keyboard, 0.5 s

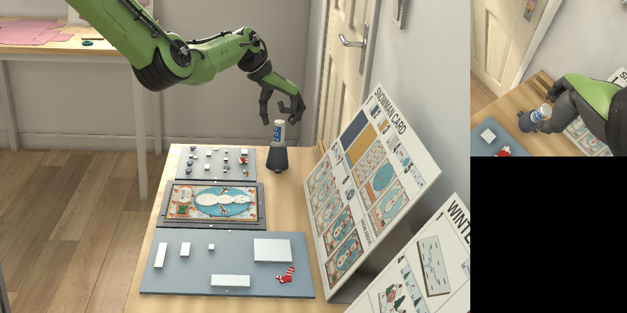R 121 520 1248, 0 100 -1, 98 0 21, 50, tips 15 14 124, 23 79 125, 6 80 125, -10 40 67. Base. Camera 645, 1 45 89, 100 -2 0

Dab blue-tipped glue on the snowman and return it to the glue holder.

> f27 q3
